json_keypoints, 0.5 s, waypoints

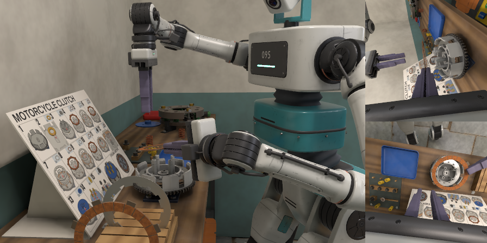R 488 -71 1040, 0 0 -100, 38 93 0, 26. L 465 100 962, 30 -93 -20, -6 19 -98, 2. Base. Camera 657 900 1196, -27 -94 -20, -96 28 -2
{"right": {"points": [488.0, -71.3, 1159.8, 479.2, -92.7, 1039.8, 496.6, -50.1, 1039.7]}, "left": {"points": [428.6, 212.0, 985.6, 464.1, 102.2, 950.8, 465.4, 98.0, 972.3]}, "base": [0.0, 0.0, 0.000]}

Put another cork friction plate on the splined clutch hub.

{"right": {"points": [488.2, -71.2, 1159.6, 479.4, -92.7, 1039.6, 496.7, -50.1, 1039.5]}, "left": {"points": [428.4, 213.0, 976.8, 464.4, 103.3, 942.7, 465.6, 99.4, 962.7]}, "base": [-0.2, 0.0, 0.000]}
